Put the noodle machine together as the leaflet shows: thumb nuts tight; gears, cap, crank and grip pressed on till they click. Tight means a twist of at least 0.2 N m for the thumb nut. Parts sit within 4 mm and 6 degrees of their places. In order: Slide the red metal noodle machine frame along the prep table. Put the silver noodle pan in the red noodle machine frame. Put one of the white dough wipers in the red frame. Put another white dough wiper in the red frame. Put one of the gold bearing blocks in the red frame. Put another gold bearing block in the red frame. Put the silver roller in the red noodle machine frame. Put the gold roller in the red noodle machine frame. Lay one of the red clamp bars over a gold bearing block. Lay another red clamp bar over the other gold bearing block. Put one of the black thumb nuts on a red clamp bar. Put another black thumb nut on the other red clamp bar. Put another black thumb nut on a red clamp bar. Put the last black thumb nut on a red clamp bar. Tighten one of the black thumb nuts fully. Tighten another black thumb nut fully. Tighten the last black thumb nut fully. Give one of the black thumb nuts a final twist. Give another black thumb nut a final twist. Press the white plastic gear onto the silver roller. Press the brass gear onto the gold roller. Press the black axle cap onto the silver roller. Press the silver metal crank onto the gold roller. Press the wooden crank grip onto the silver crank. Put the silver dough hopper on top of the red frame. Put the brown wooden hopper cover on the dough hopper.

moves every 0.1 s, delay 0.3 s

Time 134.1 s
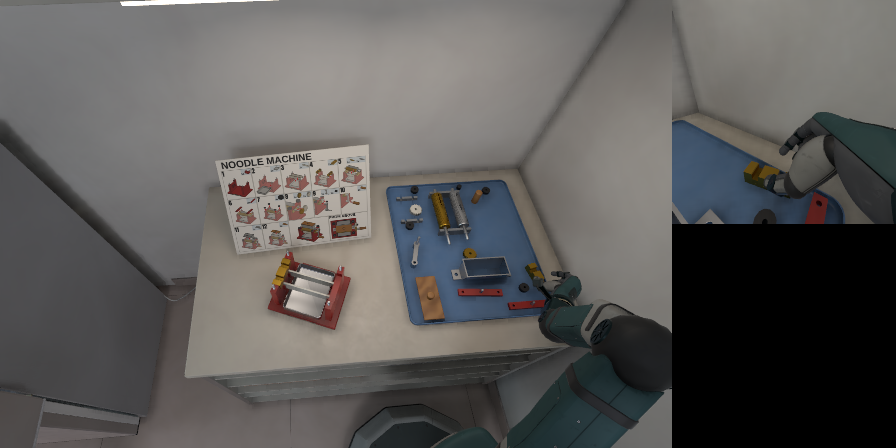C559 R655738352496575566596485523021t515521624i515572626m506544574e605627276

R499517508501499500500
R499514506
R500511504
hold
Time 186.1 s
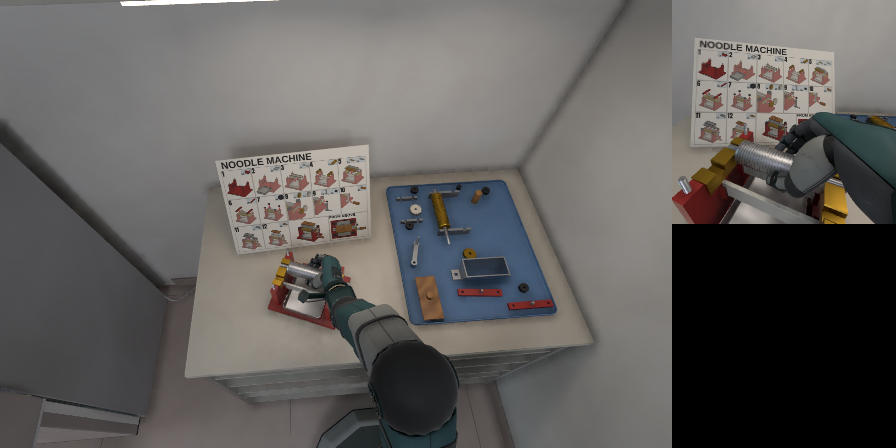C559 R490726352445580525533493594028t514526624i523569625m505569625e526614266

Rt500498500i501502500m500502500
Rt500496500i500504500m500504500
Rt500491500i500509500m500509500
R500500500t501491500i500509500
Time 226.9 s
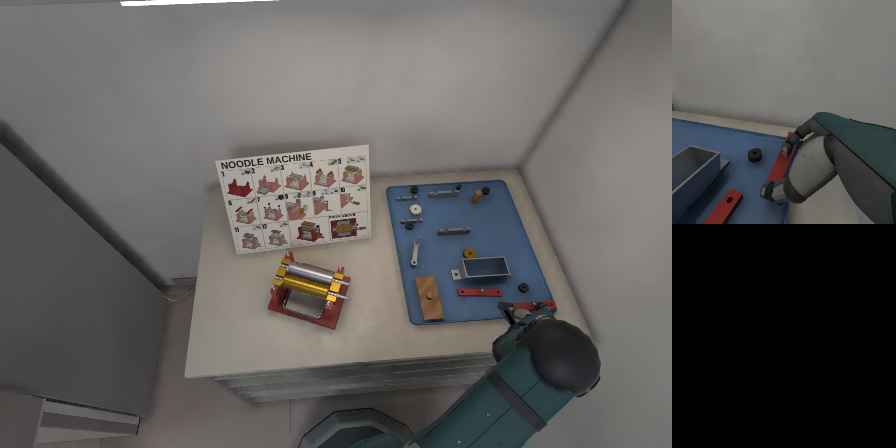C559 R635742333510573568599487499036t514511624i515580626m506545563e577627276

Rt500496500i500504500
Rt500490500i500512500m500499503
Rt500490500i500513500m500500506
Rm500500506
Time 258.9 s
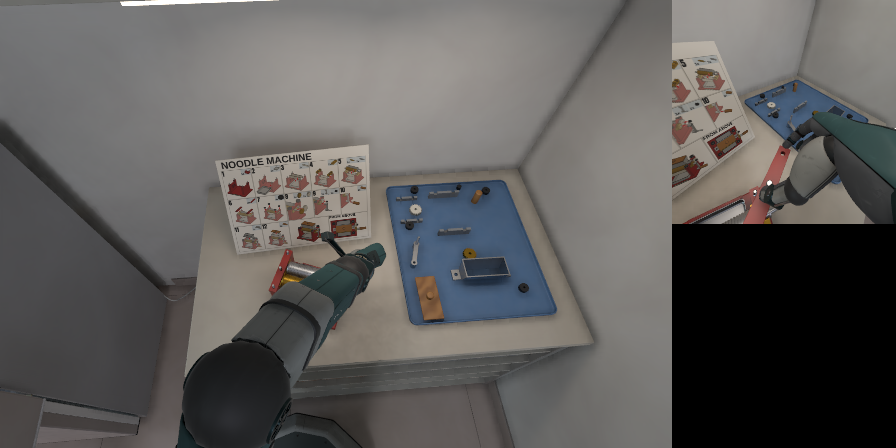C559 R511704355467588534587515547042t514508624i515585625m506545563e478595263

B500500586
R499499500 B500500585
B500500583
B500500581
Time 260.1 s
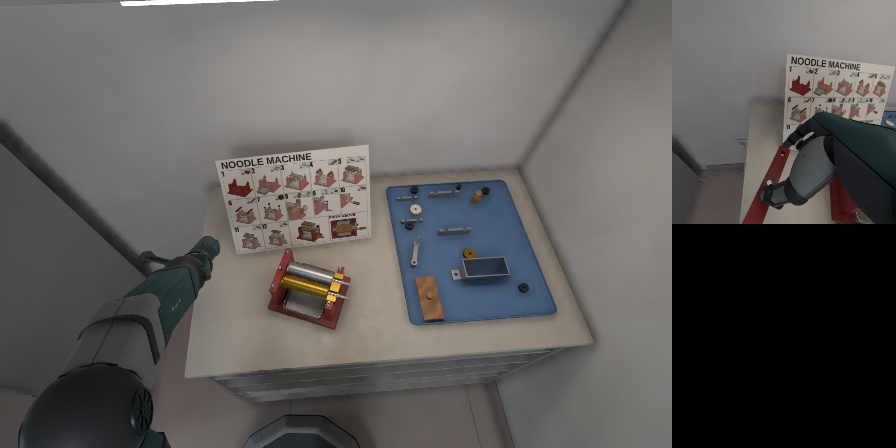C559 R415705350453588506540515590042t514508624i515585625m506545563e446595257

B500500517
R501499500
B496500501
B487500500
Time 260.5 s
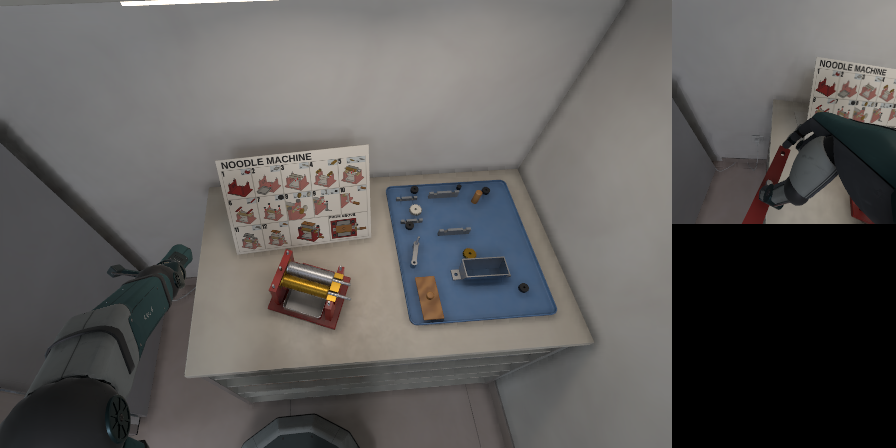C559 R404704345453588502532515593042t514508624i515585625m506545563e442595254

B476500500
B466500500
B457500499
B449500500
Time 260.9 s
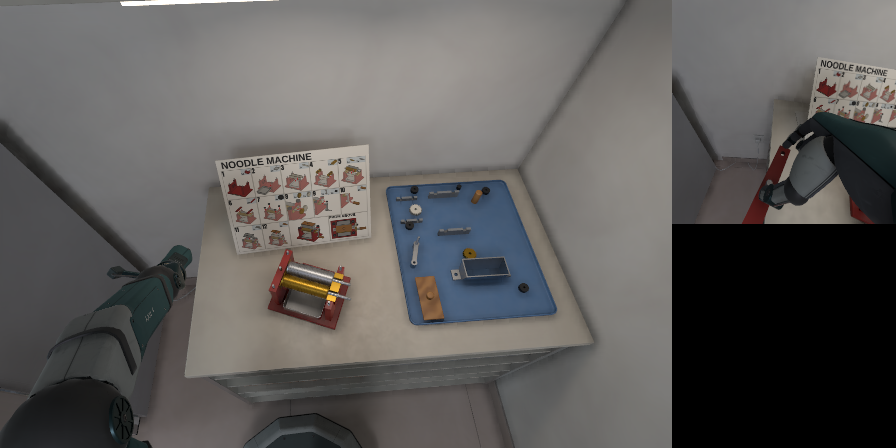C559 R409705345453588502532515594042t514508624i515585625m506545563e447595255

B442500500
B436500500
B432500500
B429500500
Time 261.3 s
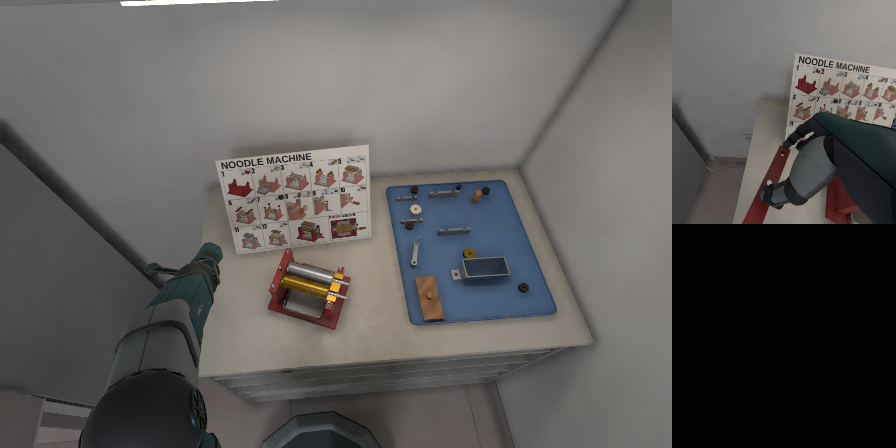C559 R432704347453588502532515594042t514508624i515585625m506545563e467595256

B428500500
B429500500
B431500500
B435500500
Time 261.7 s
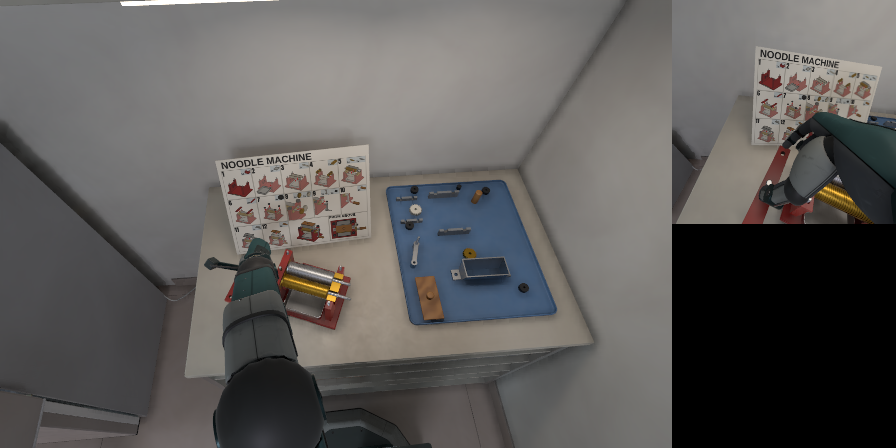C559 R458704349453588502532515594042t514508624i515585625m506545563e496595259

B441500500
B448500500
R499500500500500500500 B455500500
B464500500
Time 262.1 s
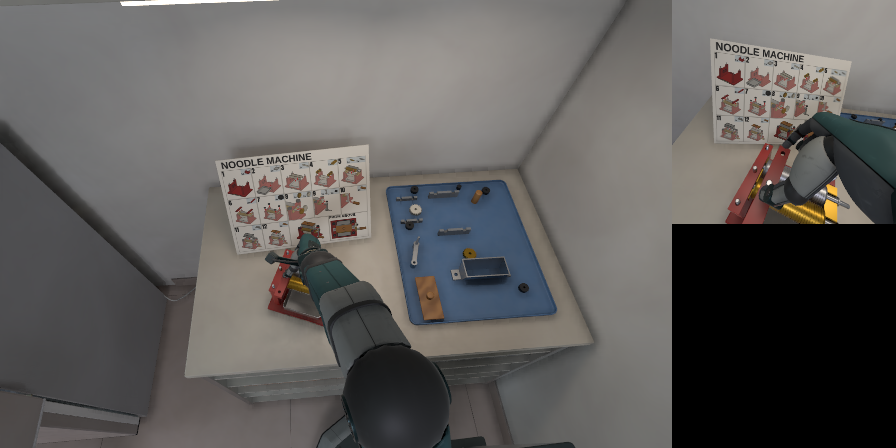C559 R486704352452588502532515594042t514508624i515585625m506545563e523595261

B474500500
B484500500
hold
B500500494
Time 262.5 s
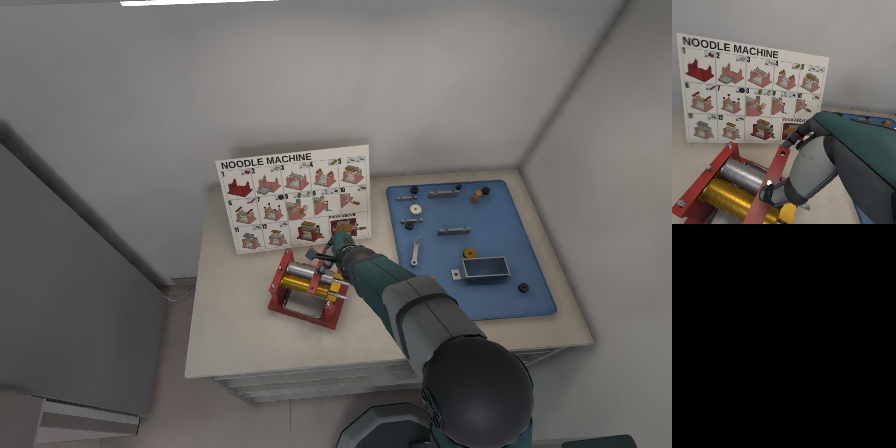C559 R501704353452588502532515594042t514508624i515585625m506545563e539595262

B501500485
B500500474
B500500465
R501499500 B500500456
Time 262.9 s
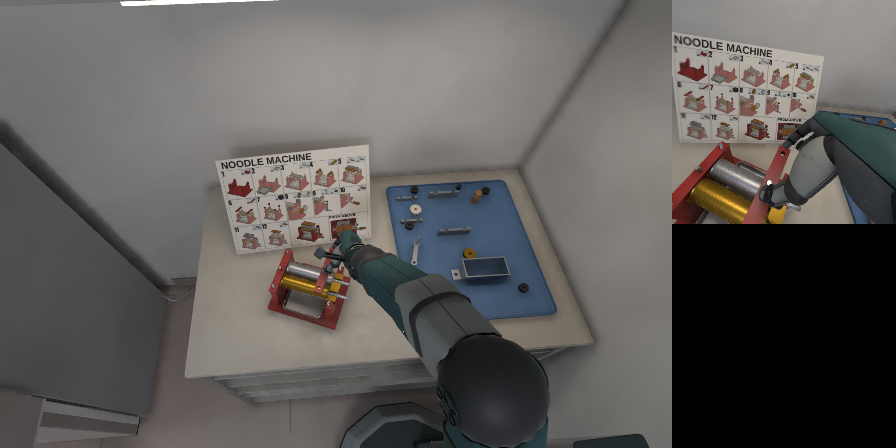C559 R505705354453588503534515593042t514508624i515585625m506545563e541595263

B500500447
B500500439
R501499500 B500500433
B500500428
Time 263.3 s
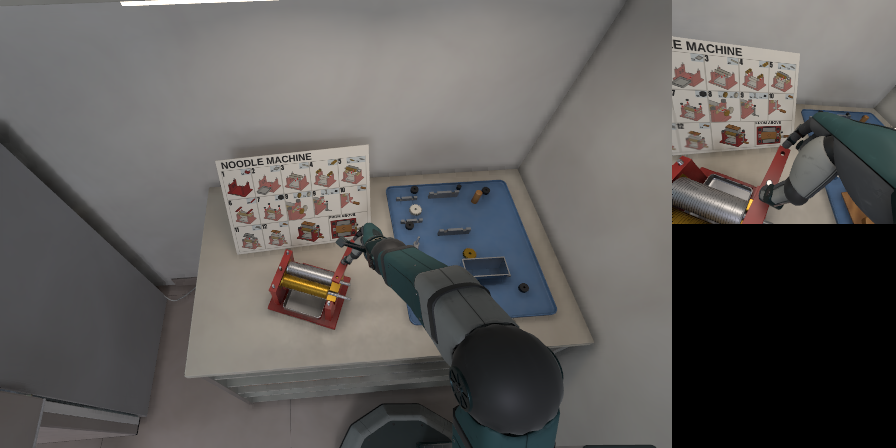C559 R522704361453588509545515588042t514508624i515585625m506545563e547595266

B500500423
R500500500 B500500418
B500500416
B500500415
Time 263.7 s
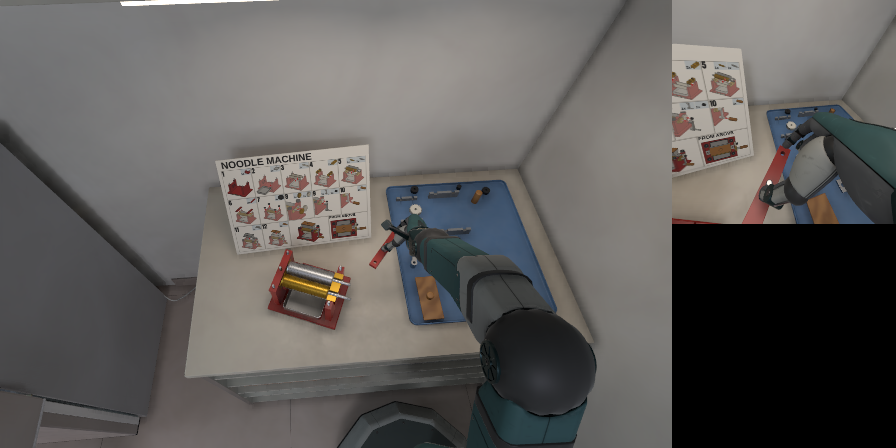C559 R556704368457588520564515575042t514508624i515585625m506545563e557595269

R500499500500501501500 B500500415
B500500416
R501499499500500500500 B500500418
B500500421
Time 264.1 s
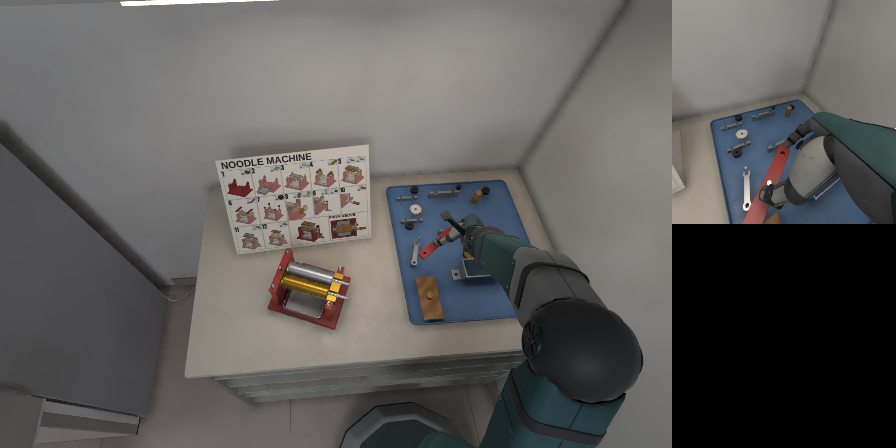C559 R588704368462588529579515559042t514508624i515585625m506545563e569595271

R500500500 B500500426
B500500432
R499499500 B500500439
B500500446
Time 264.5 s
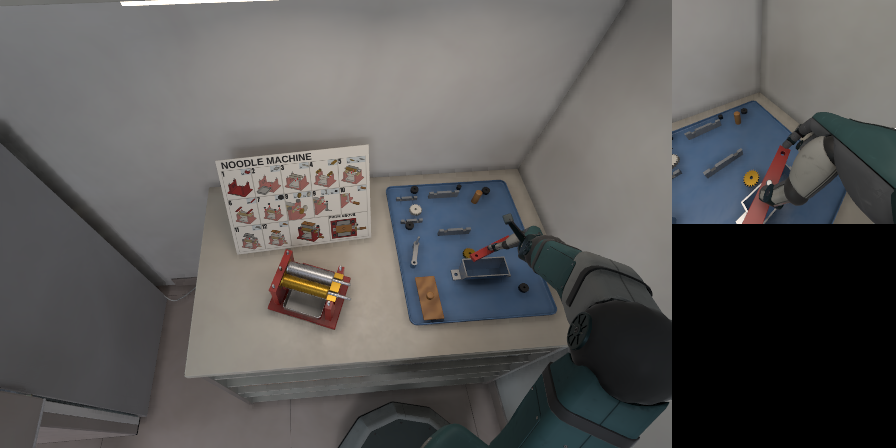C559 R625705358470588537592515537042t514508624i515585625m506545563e580595270

R499499500 B500500455
B500500463
B500500473
B500500482
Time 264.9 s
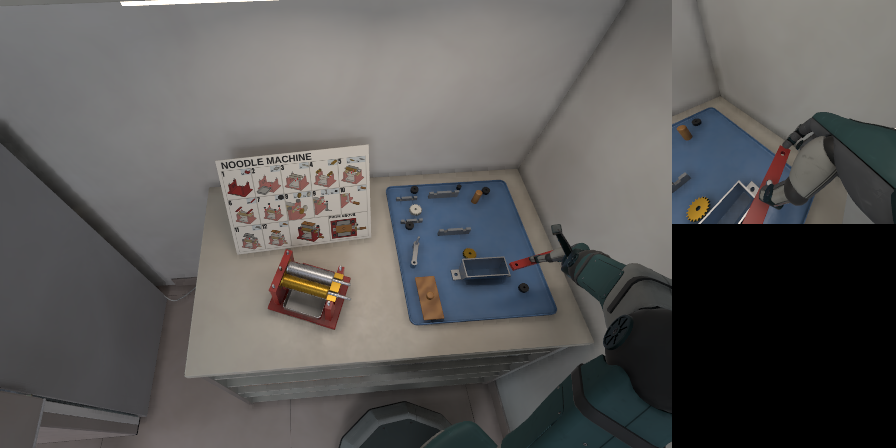C559 R644704349476588541596515524042t514508624i515585625m506545563e588595268

R499500500
hold
hold
R499499500
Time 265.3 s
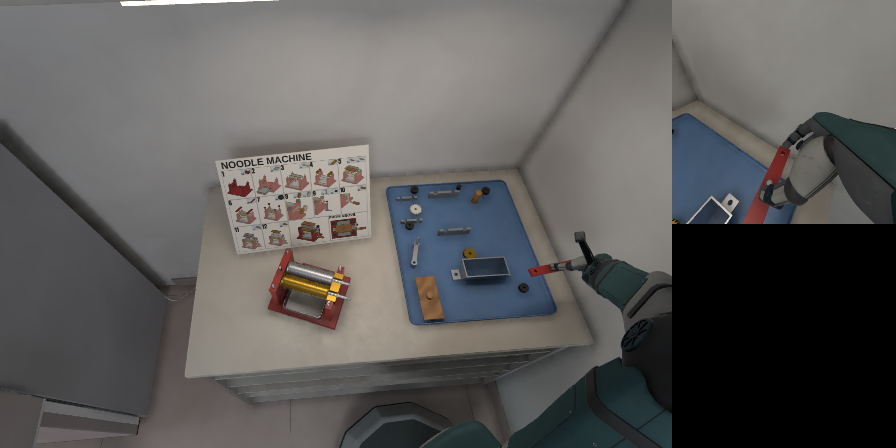C559 R650704345478588543597515519042t514508624i515585625m506545563e591595266

hold
hold
hold
R490499499500499500500
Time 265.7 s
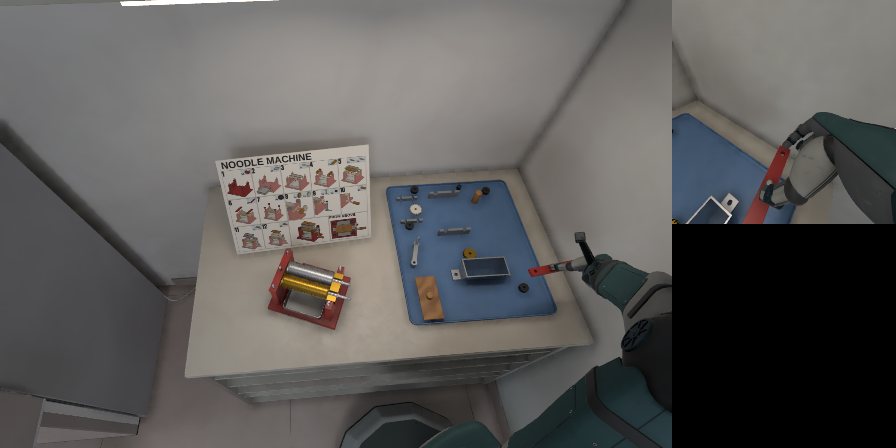C559 R649705345478588542597515519042t514508624i515585625m506545563e591595266

R479499499500497500500
R466498504500494500500
R456497510500492500500
R446497516501490500500
R437497519501487501500
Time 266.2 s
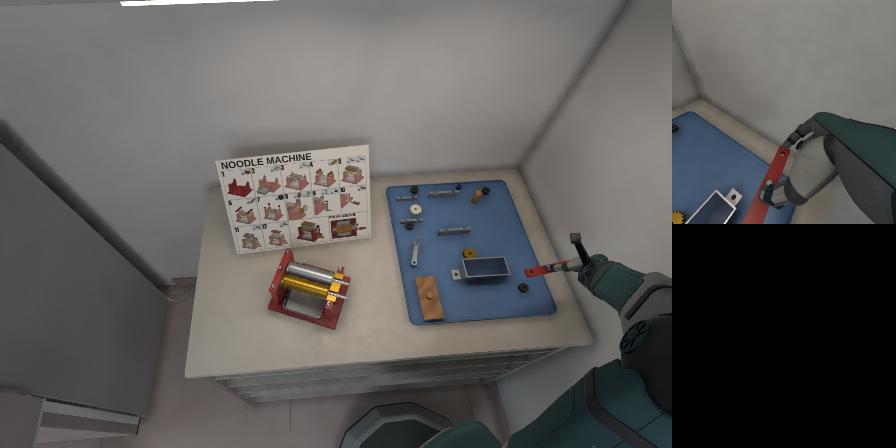C559 R644704345477588542596515522042t514508624i515585625m506545563e587593265

R430496520500485501500
R426496520500485501500
R424497517501484501500
R422498514501484501500
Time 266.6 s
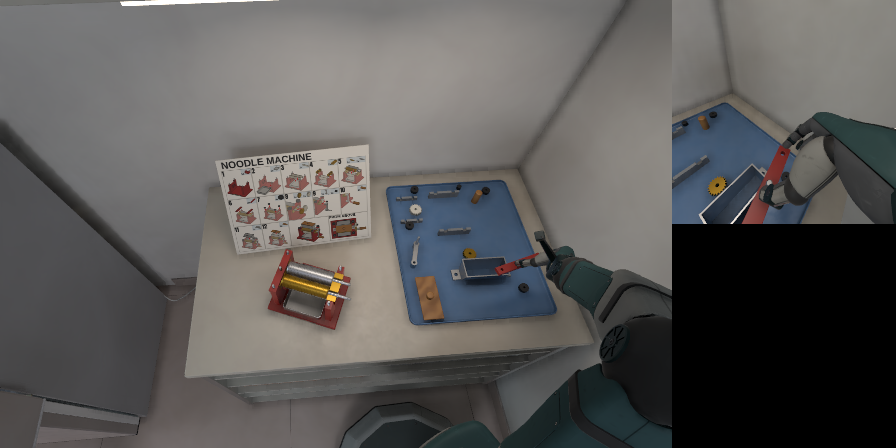C559 R618703352470588537591514540042t514508624i515585625m506545563e579591265

R421498511500483501500
R420498507500483501500
R420498503500483501500
R420499500501483501500
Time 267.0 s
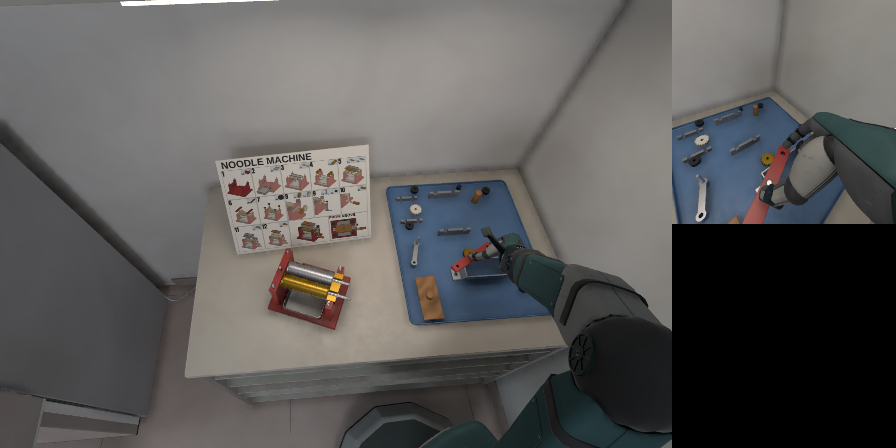C559 R587702357462587530579514559042t514508624i515585625m506545563e570589264

R420500496501483501500
R420501492500483501500
R421503488500483501500
R423504486500483501500
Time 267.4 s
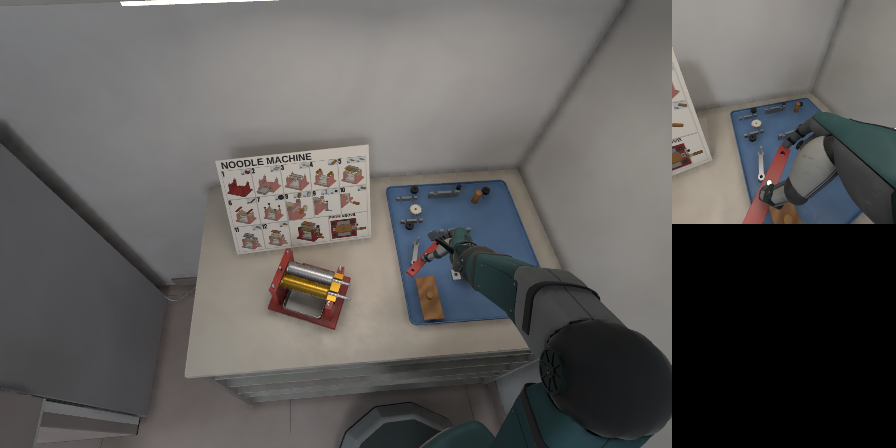C559 R560702357456587522565514575042t514508624i515585625m506545563e562588263

R429507486500484501500
R436509487500486502500
R446512490500489502500t500514499i502485499
R457515495500491501500
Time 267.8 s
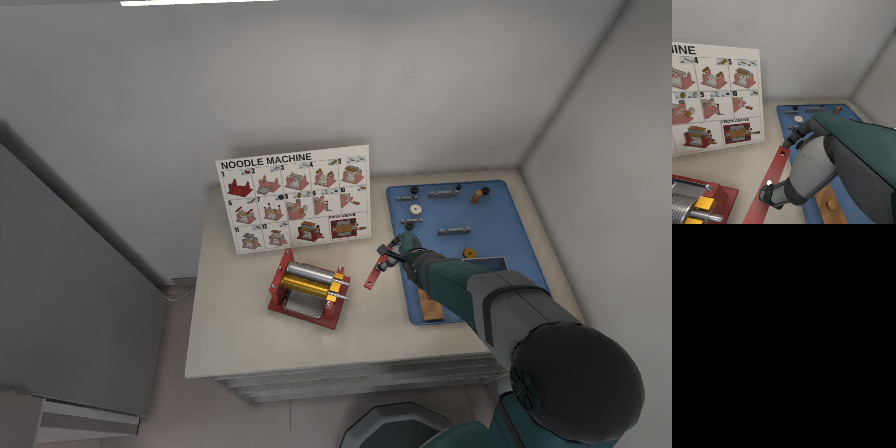C559 R527704351452587510543514589042t514508624i515585625m506545563e554588263

R472516500
R484516502500498501500
R493509502
R497503500
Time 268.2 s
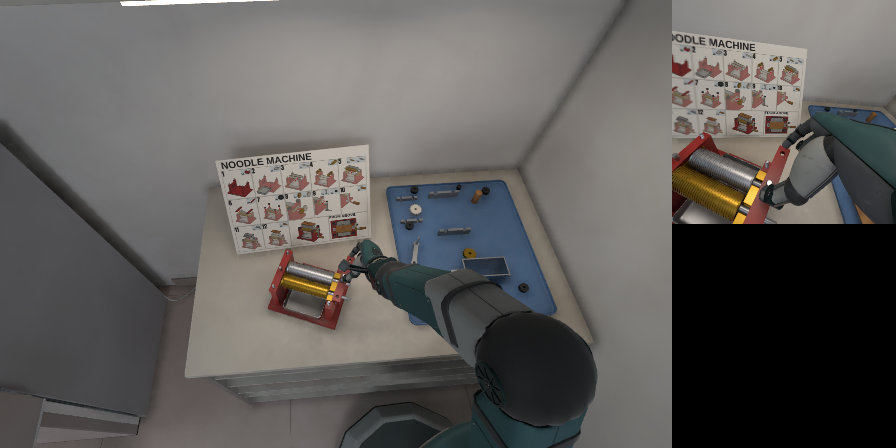C559 R511709349450587504532514594042t513508624i516585625m506545563e548592269

Rt503514499
hold
R500501500
R500505499501501502500
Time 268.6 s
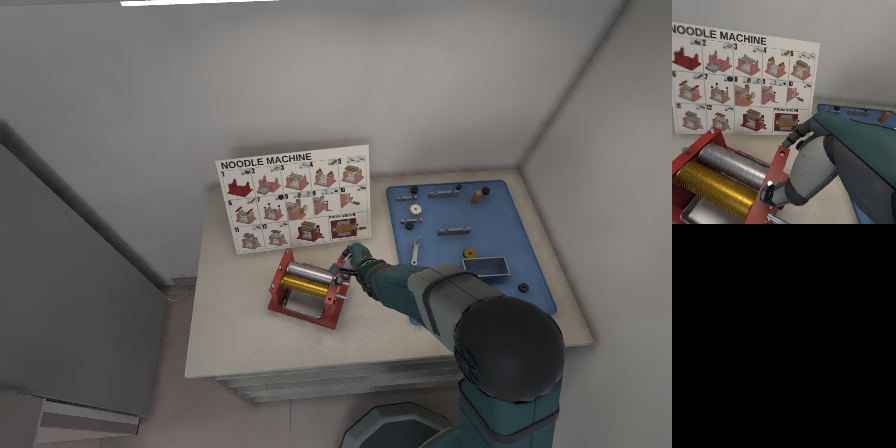C559 R508713349449586504531514594042t513508624i516585625m506545563e547593271

R501510498502502503500
R500512499502502502500
R500512500
R500512499
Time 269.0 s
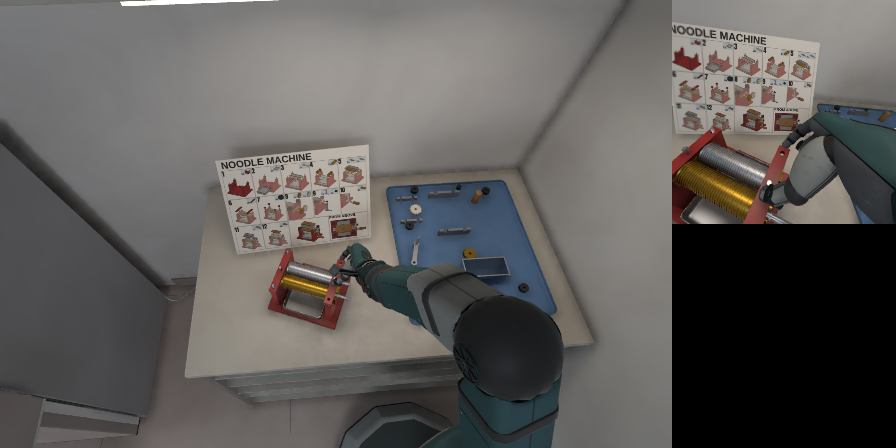C559 R508714349448585505532513594042t514508624i516585625m506545563e546594273

R500511499500500500500
R500507500
hold
hold
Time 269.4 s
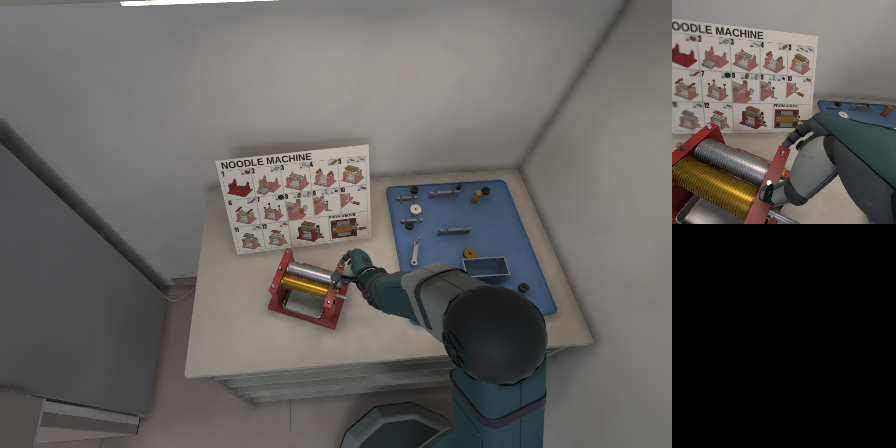C559 R508719349447585507532513594042t514508624i516585625m506545563e544596277

R500501500t501511500i500489500
Rt500504500i500496500
Rt500499500i500501500
Rt500497500i500503500
Rt500495500i500505500
Rt500494500i500506500m500499505
Ri500504500m500500506
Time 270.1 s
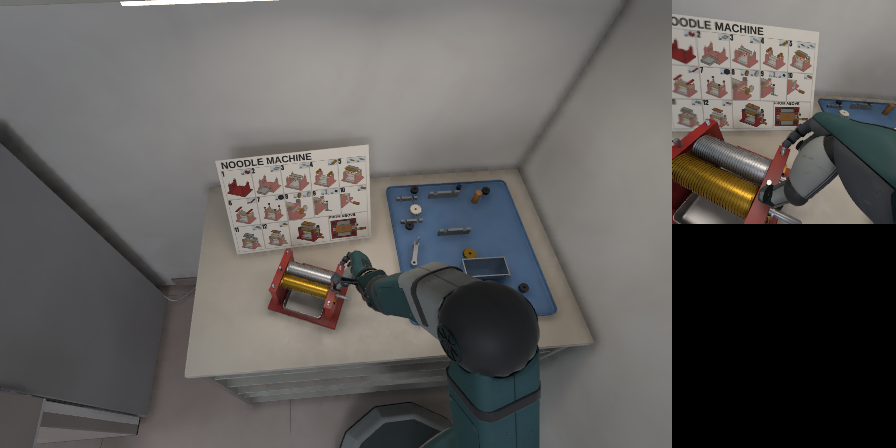C559 R508721349447585507532513594046t515505624i516588625m506545563e544597278

Rt501498500i500501500m500500506
R500498500t501500500m500500506
R500490500t500501500m500499505
R501480501m500499504
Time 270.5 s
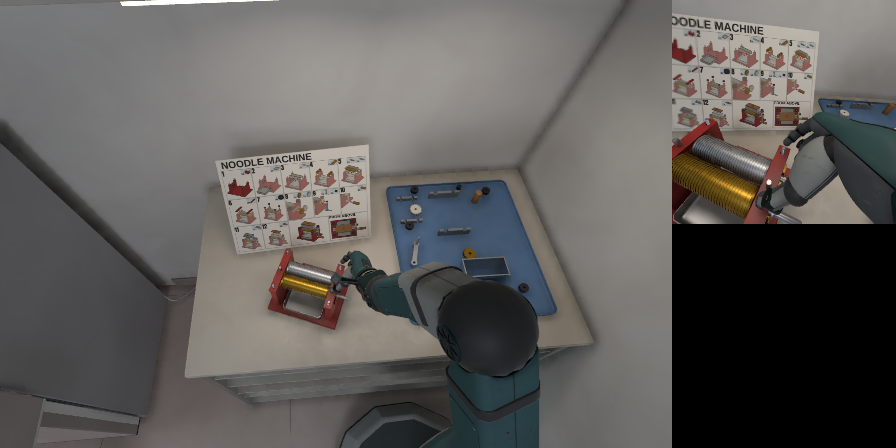C559 R508721349447585507532513594053t515501624i516592625m506545569e544597278

R507471506500502500500
R515468513500504500500
R529473524500508500500
R541479533500511500500
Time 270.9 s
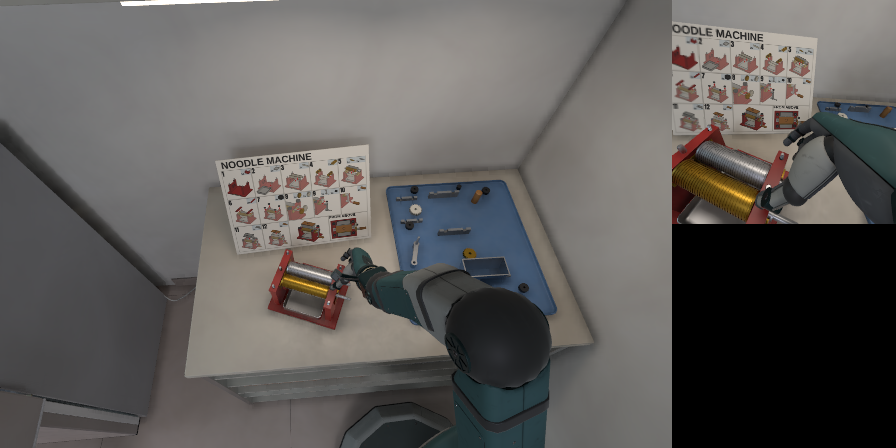C559 R509714350447585507533513593051t515502624i516592625m506543574e547593273

R552486537500513500500
R558491537500513500500
R562495534500513500500
R562498531500513500500
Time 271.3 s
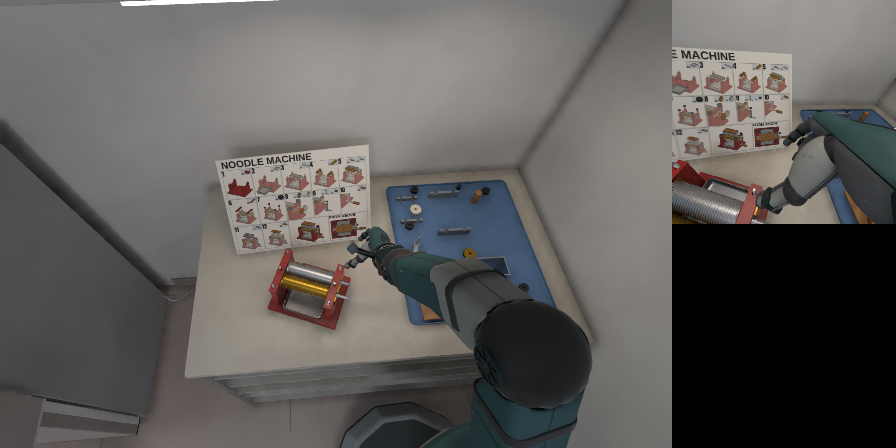C559 R527704364449584516548513587051t515502624i516592625m506543574e553592271

R558500525501512500500
R552501520501510499500
R544501515500508499500
R535502510500506499500
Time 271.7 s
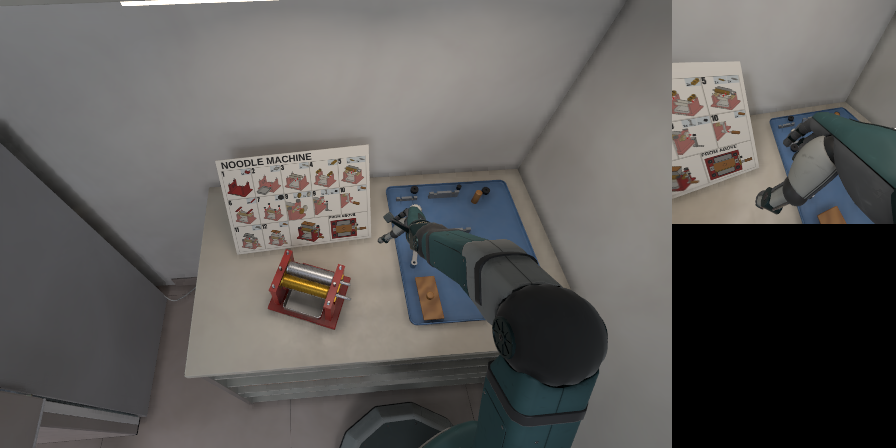C559 R548703375452584524561513578051t515502624i516592625m506543574e559594276

R521501505500504500500
R509500502
hold
hold
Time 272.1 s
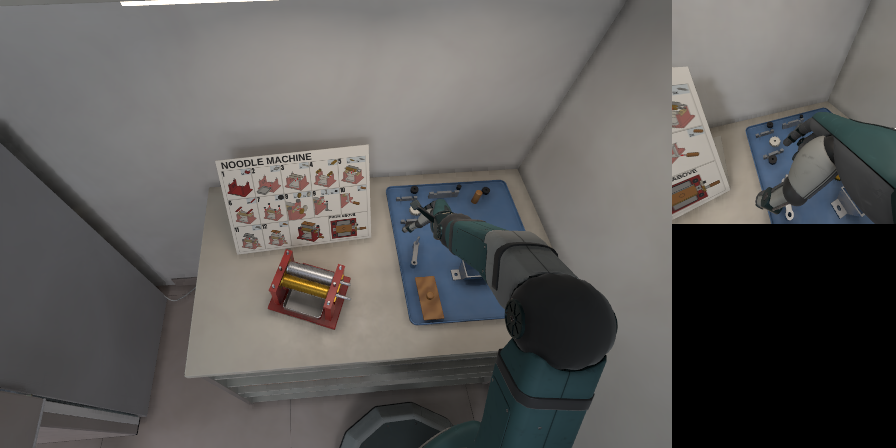C559 R561703380454584528568513572051t515502624i516592625m506543574e564596279

hold
hold
R501500499
hold
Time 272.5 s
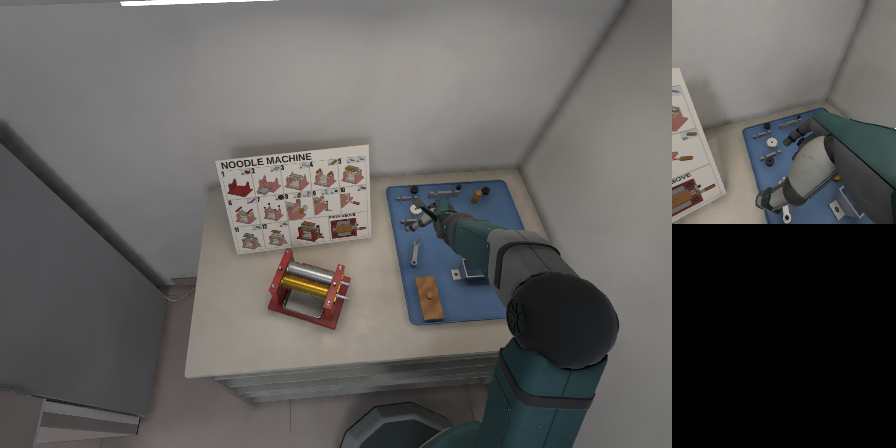C559 R562703380454584528568513572051t515502624i516592625m506543574e564596279

R501500500
hold
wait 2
B500500502
B500500508
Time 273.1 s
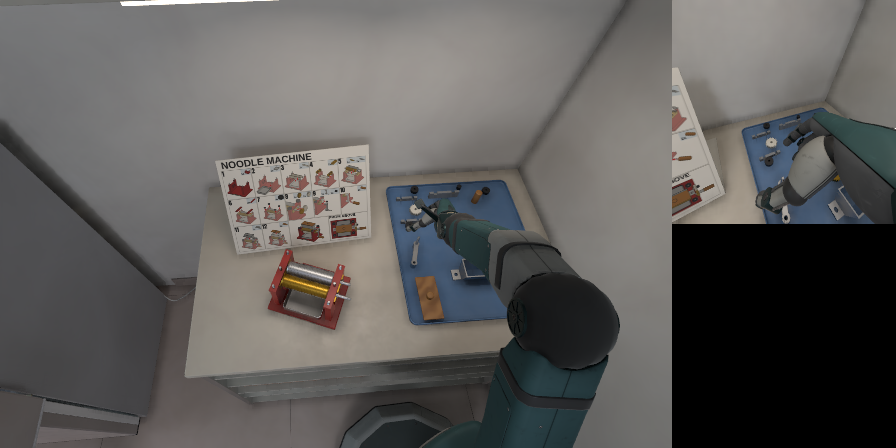C559 R563703380455585528568513572051t515502624i516592625m506543574e564596279

B500500518
B500500529
R499500500 B500500539
B500500547
R499500500 B500500555
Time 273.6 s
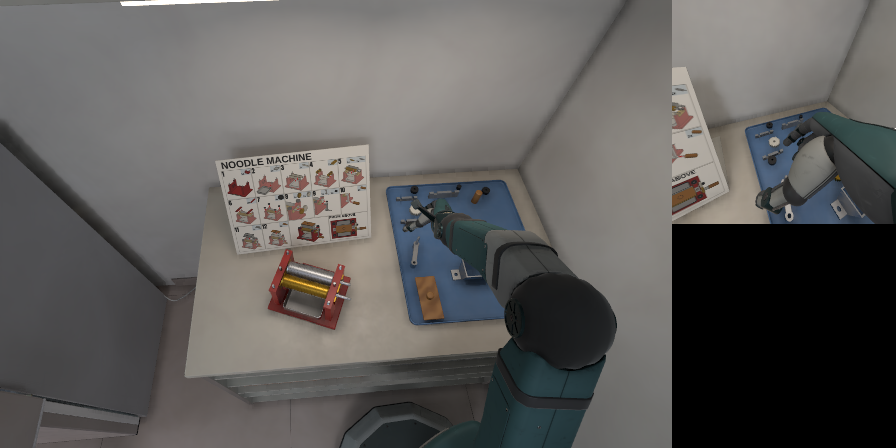C559 R557703380454585526566513574051t515502624i516592625m506543574e561596279

B500500562
B500500569
R500500499 B500500574
B500500579
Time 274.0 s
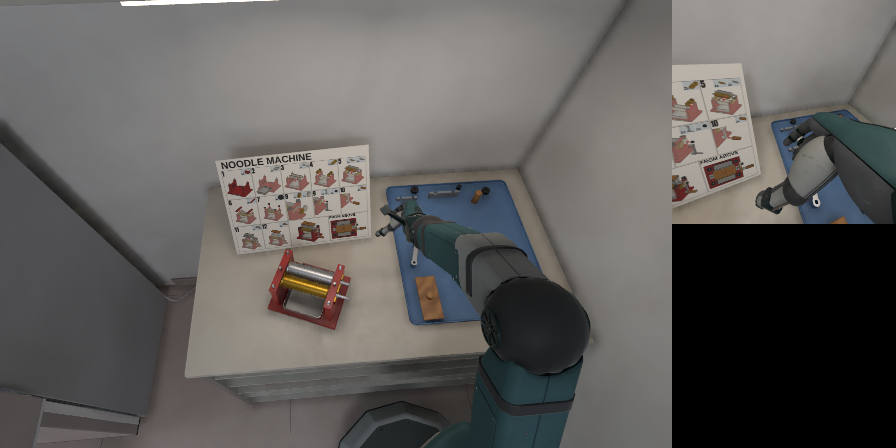C559 R534703377450584520555513583051t515502624i516592625m506543574e552596277

B500500582
R499500500 B500500584
B500500584
B500500584
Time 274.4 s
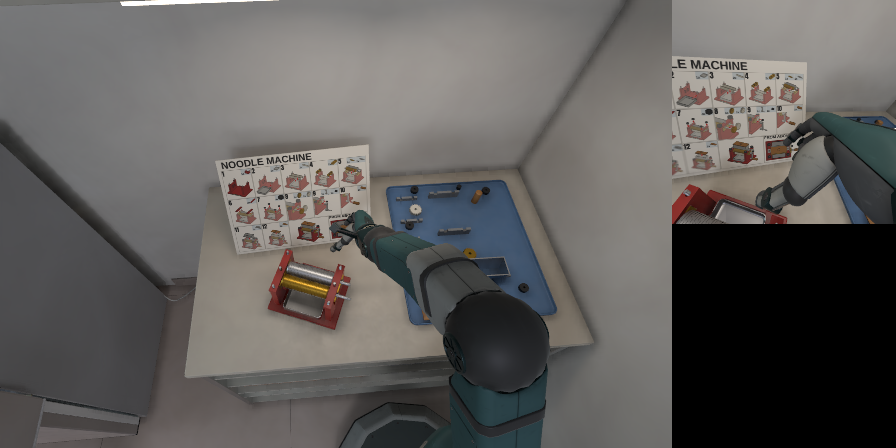C559 R501703365447584508535513593051t515502624i516592625m506543574e540596271

B500500583
B500500580
B500500576
B500500572
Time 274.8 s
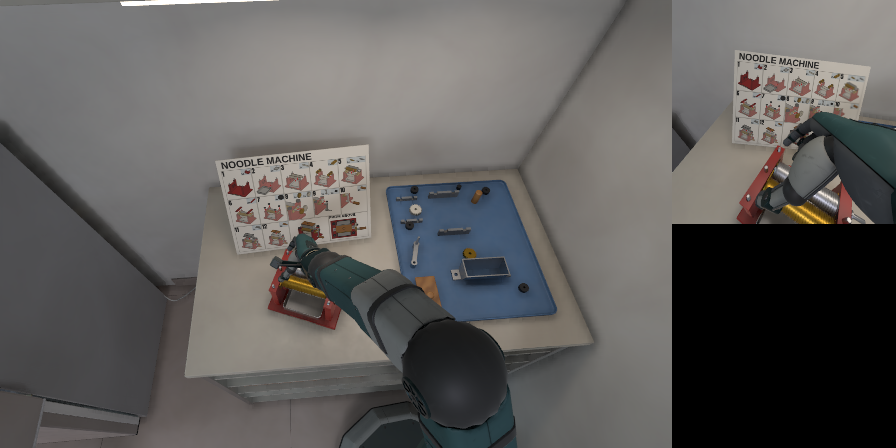C559 R465703341447584494509513599051t515502624i516592625m506543574e529596263

B500500565
B500500558
B500500550
R501500501 B500500542
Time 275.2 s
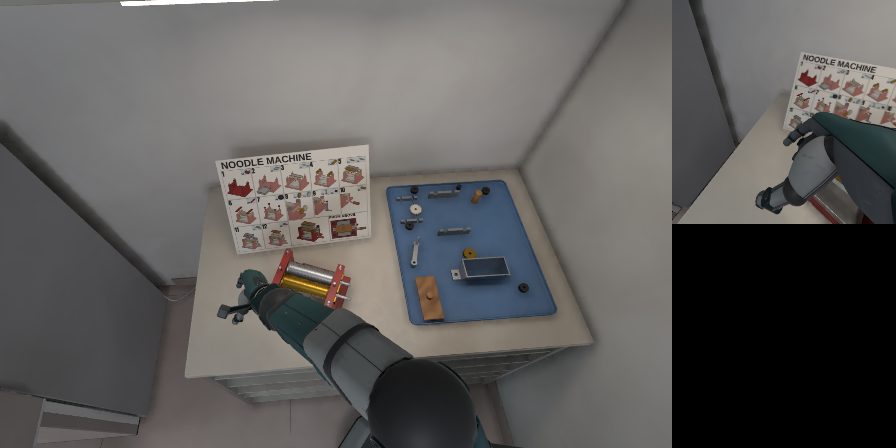C559 R444703319449584484490513599051t515502624i516592625m506543574e521596254

B500500532
B500500523
B500500513
R500500501 B503500504
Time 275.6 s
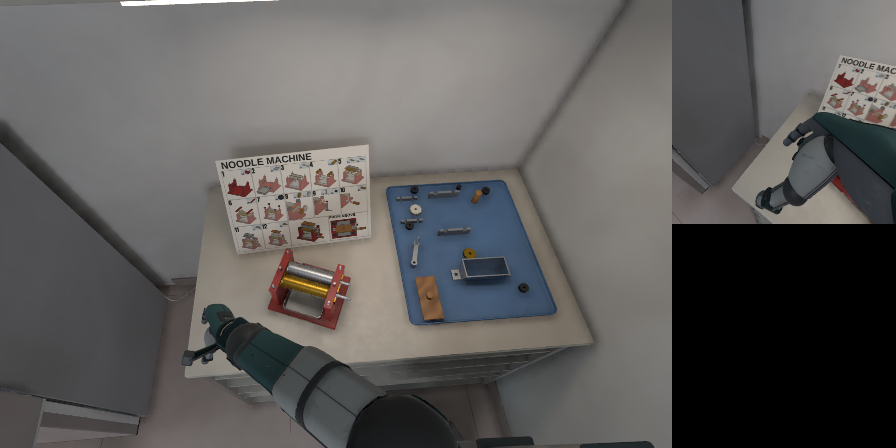C559 R432703302452585477477513596051t515502624i516592625m506543574e517596247

B513500500
R499500500 B528500499
B542500499
B553500499
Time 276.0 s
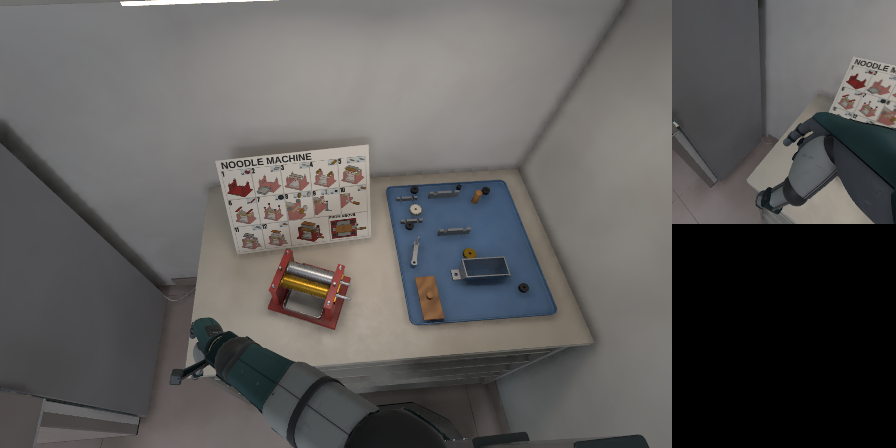C559 R428703297452584475474513596051t515502624i516592625m506543574e515596246

B559500499
B561500499
B557500500
B549500500
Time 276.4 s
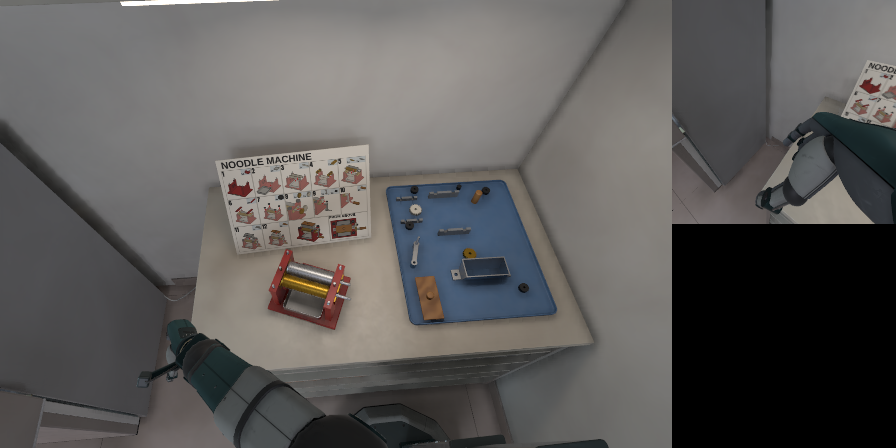C559 R410703296452584475474513596051t515502624i516592625m506543574e495596245

B538500500
B524500500
B509500499
B500500493
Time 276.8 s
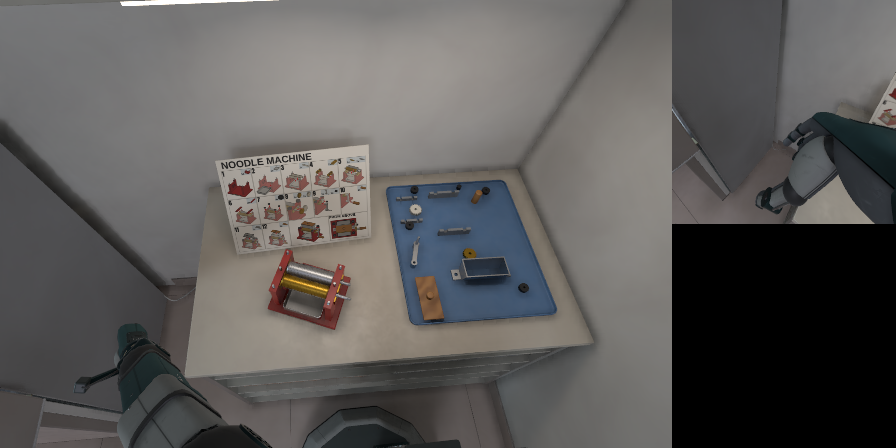C559 R388704295453585476474513596051t515502624i516592625m506543574e474596243

B498500484
B500500474
R499501501 B500500464
B500500455
